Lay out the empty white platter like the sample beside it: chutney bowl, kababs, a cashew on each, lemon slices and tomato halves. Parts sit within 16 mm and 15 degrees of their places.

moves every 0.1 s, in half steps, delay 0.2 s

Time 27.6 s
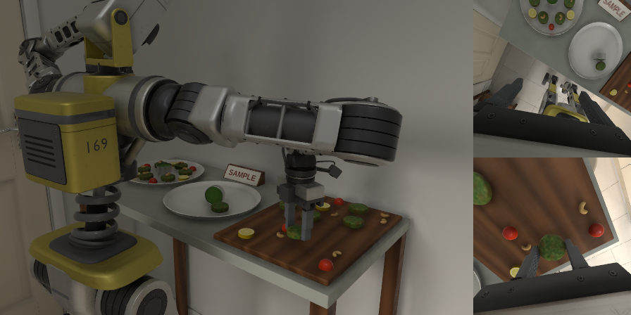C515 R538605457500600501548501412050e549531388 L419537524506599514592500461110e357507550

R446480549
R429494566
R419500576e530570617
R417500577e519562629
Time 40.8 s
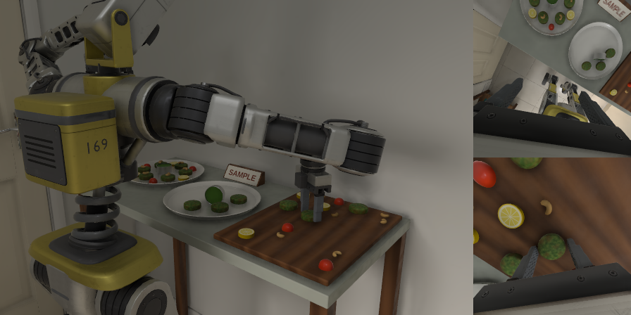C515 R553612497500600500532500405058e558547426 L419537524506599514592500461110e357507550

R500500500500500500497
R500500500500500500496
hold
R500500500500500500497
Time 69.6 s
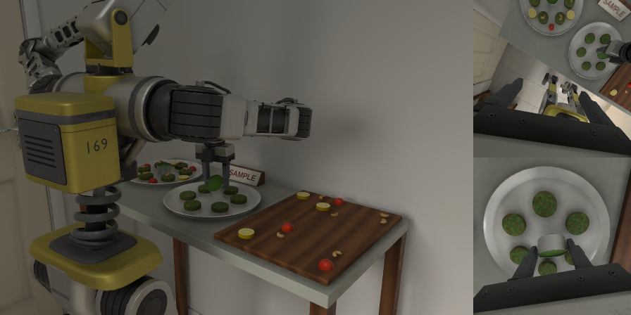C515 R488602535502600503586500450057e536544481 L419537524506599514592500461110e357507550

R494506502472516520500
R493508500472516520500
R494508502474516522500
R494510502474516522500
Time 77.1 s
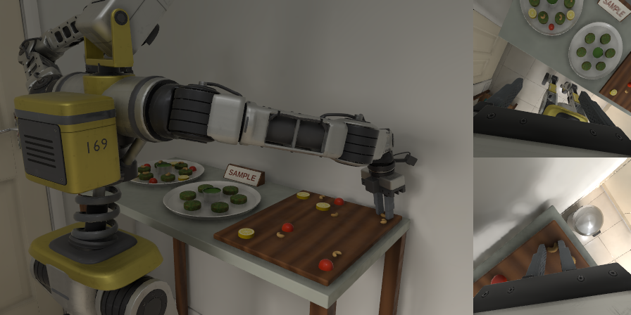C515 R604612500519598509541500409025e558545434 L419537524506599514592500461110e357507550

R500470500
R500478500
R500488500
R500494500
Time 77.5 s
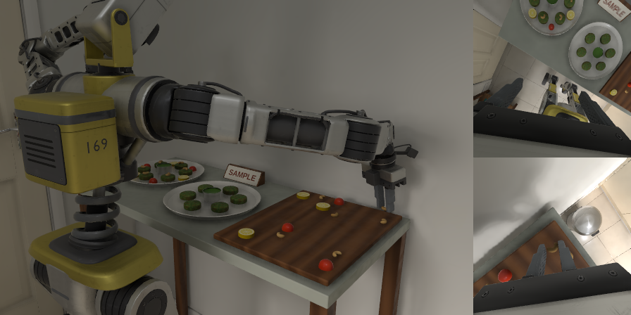C515 R604606500519598509541500409025e559542433 L419537524506599514592500461110e357507550

hold
hold
hold
R482486506
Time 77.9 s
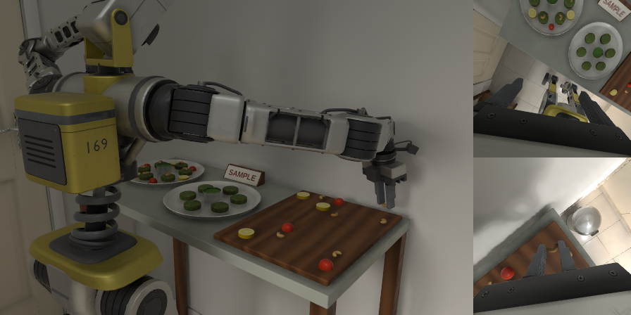C515 R604605500519598509541500409025e559542433 L419537524506599514592500461110e357507550

R461474511
R431476520
R407490525
R392500528498498501500
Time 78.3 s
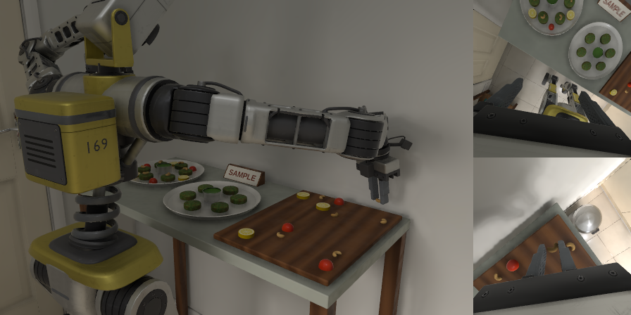C515 R599601502519598509540500409025e559541432 L419537524506599514592500461110e357507550

R391502530
R389502531e498498518
R391500530500498500500
R392500531
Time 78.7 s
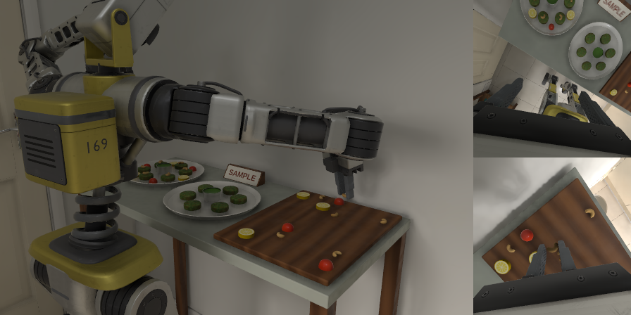C515 R576601508519598508541500409025e559541432 L419537524506599514592500461110e357507550

R390500532
R391500530
R391500530498498501500
R391502530
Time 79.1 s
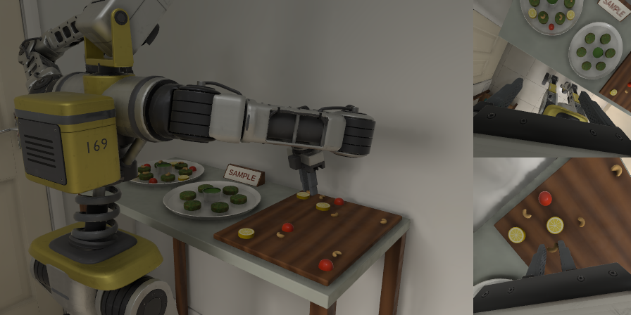C515 R552601515519598509542500409025e558542439 L419537524506599514592500461110e357507550

R389502531
R391500530
R391500530501498502500
R391500530
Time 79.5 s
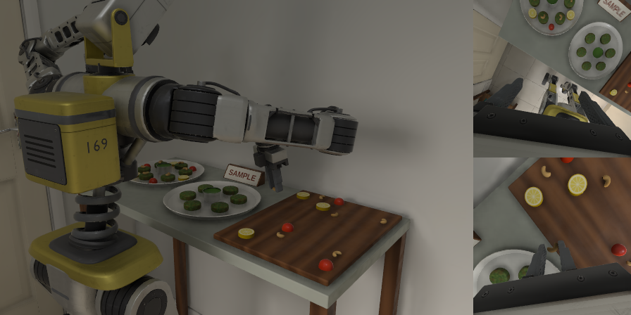C515 R529601522519598508543499410025e554544453 L419537524506599514592500461110e357507550

R392500531
R392500531500498500500
R391500530
R391500530
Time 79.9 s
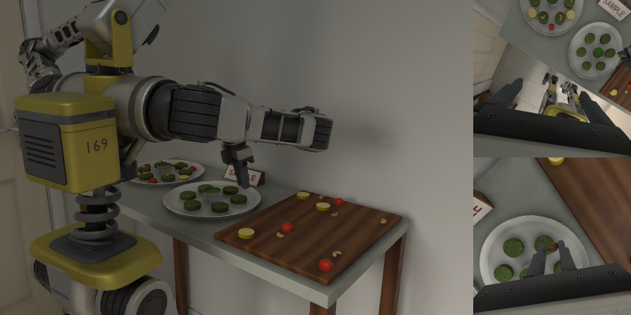C515 R506601529519598509544500410025e545547468 L419537524506599514592500461110e357507550

R391500530
R392500531500498500500
R395502529
R410514526
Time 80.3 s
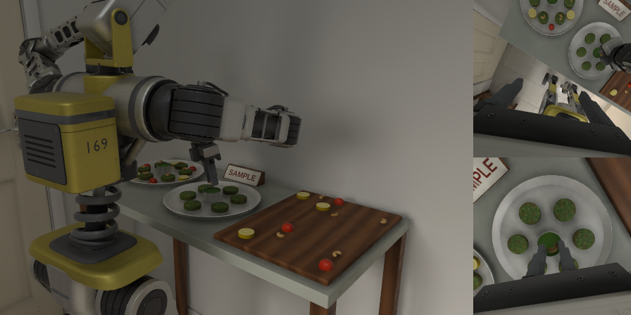C515 R482601536519598509544499410025e530548484 L419537524506599514592500461110e357507550

R430528519
R461538511
R486538505
R500528500
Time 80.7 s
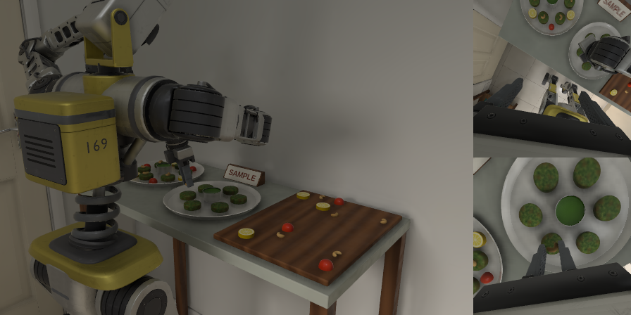C515 R464605541519598509545499411025e514550493 L419537524506599514592500461110e357507550

R500514500501498502508
hold
R500500500500500500500
hold
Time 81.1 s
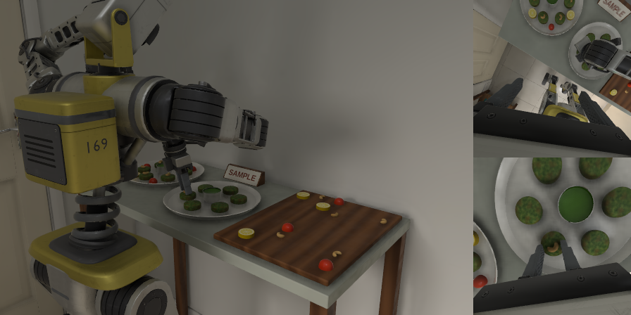C515 R464610541518598509546500411033e512552493 L419537524506599514592500461110e357507550

R500500500
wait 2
R502478499
R507458493500500500503
R528458470500500503500e543492484
R553472447498500504500e571502466
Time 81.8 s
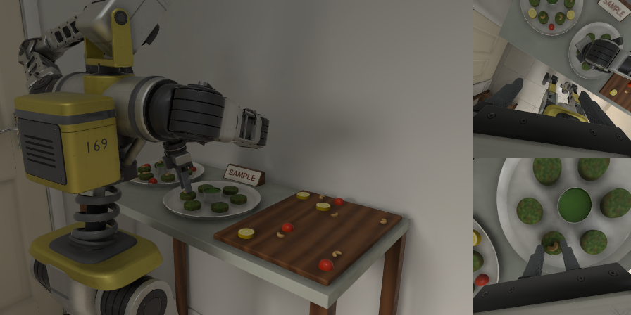C515 R464607541518598509545500411033e512551493 L419537524506599514592500461110e357507550

R568486431496500505500e587508450
R572496426496498505500
R573500423496498505500
R573502423496500505500
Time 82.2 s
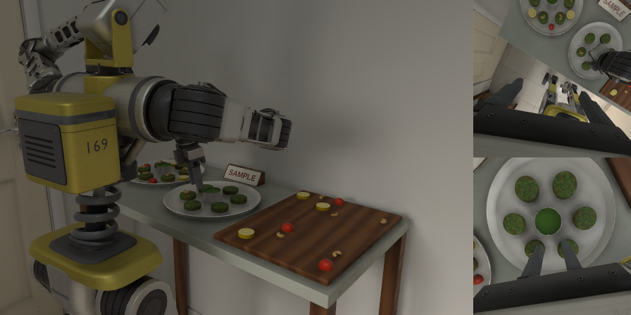C515 R475601529515598508546500411036e525551487 L419537524506599513592500461110e357507550

R573502423495500506500
R574502425495498506500
R574500425496498505500
R573500423496500505500
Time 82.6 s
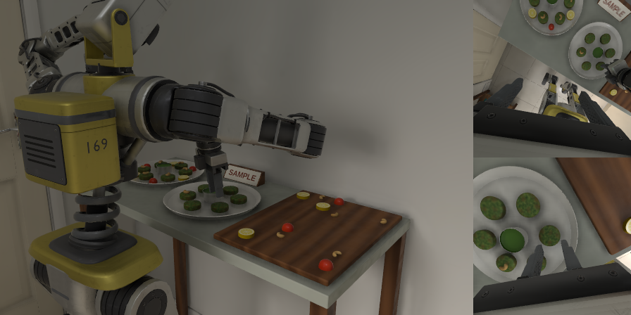C515 R491602512511599506546500411036e542551471 L419537524506599513592500461110e357507550

R573500423496500505500
R574500425496498505500
R574500425496498505500
R571502424495500506500
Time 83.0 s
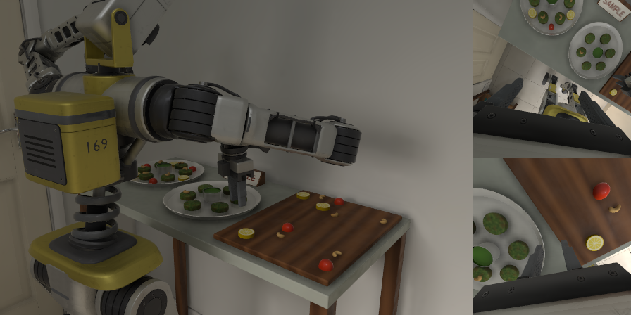C515 R506602496506600504547501412036e555549448 L419537524506599513592500461110e357507550

R571502427495500506500
R567502432
R555506443497500502500
R543512454497500502500
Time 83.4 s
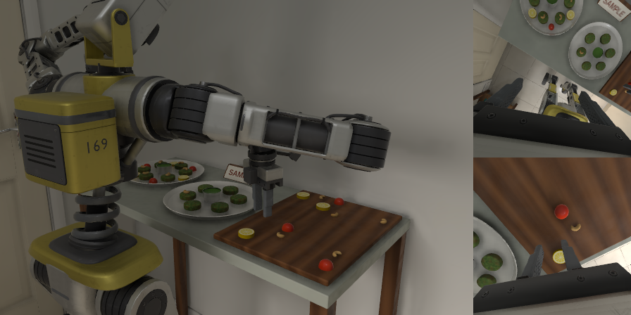C515 R521602480502600502548501412036e559543421 L419537524506599513592500461110e357507550

R529518472
R515522484498500501500
R505514494
R502504499
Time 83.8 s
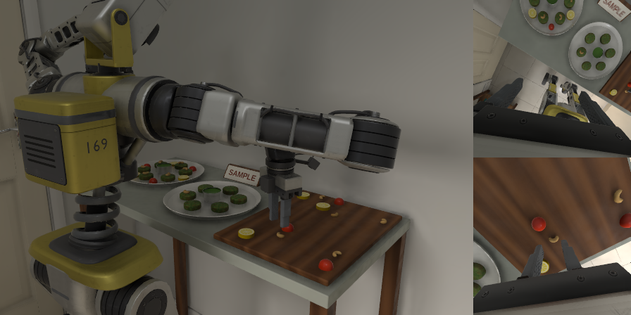C515 R529605471500600500548500412036e556539405 L419537524506599514592500461110e357507550

hold
hold
R501516502
R501532502500498500497
R500534500
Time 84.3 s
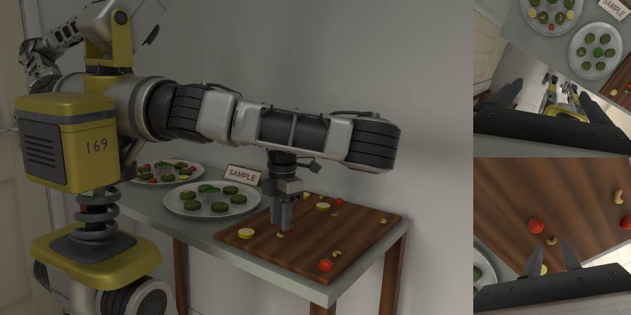C515 R529606471500600500548500412036e556539404 L419537524506599514592500461110e357507550

R500524500
R499512498
hold
hold
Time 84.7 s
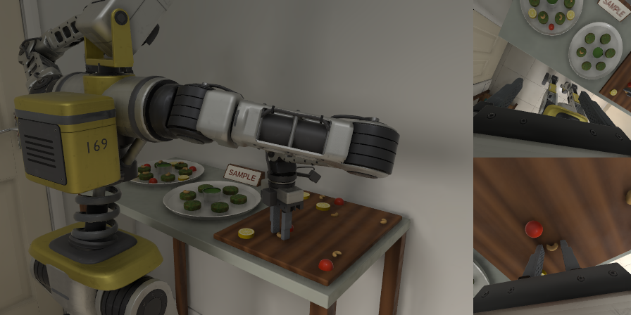C515 R530612471500600500549500413033e556541406 L419537524506599514592500461110e357507550

R500500500500500500497
hold
hold
R500500500500500500497
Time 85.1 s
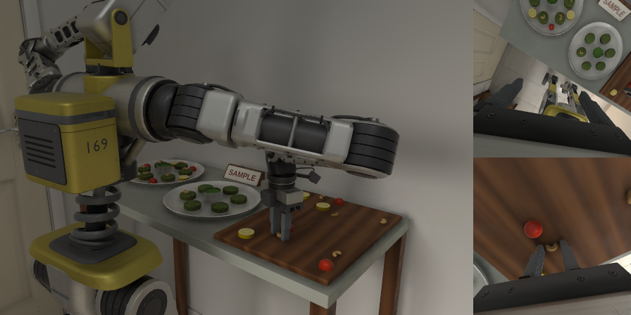C515 R529613471500600500549500413030e556541406 L419537524506599514592500461110e357507550

hold
R500500500500500500497
hold
R500500500500500500497
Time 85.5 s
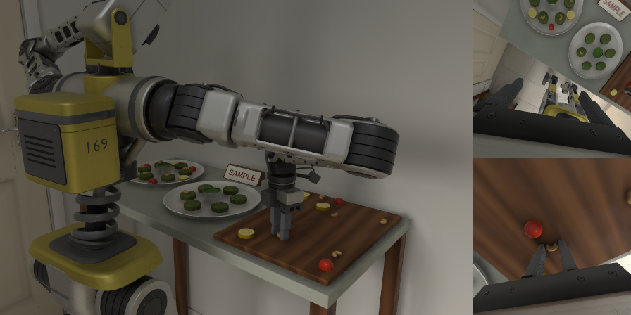C515 R529613471500600500549500413025e556541406 L419537524506599514592500461110e357507550

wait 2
R500498500
R500488500
R500476500
R500470500
R500470500
